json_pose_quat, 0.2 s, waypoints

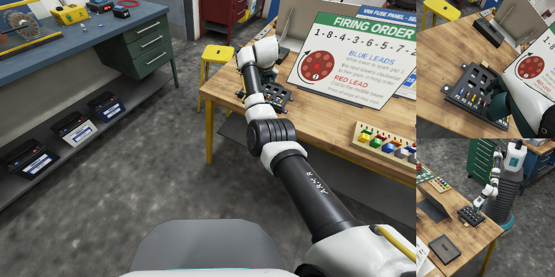R 719 -240 71, -6 3 -100, 82 -57 -7, 15, tips 15 26 124, 15 68 125, 6 43 74, -10 40 66, -21 39 59. Base. Camera 103 -4 530, 59 -1 -81, -1 -100 0
{"arm": {"position": [0.719, -0.240, 0.071], "rotation": [0.027, -0.885, -0.464, 0.022], "gripper": 0.015, "thumb": [0.015, 0.026, 0.124], "index": [0.015, 0.068, 0.125], "middle": [0.006, 0.043, 0.074], "ring": [-0.010, 0.040, 0.066], "little": [-0.021, 0.039, 0.059]}, "base": [0.000, 0.000, 0.000]}

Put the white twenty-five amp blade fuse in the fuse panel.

{"arm": {"position": [0.720, -0.240, 0.064], "rotation": [0.061, -0.890, -0.449, 0.049], "gripper": 0.014, "little": [-0.022, 0.039, 0.059]}}
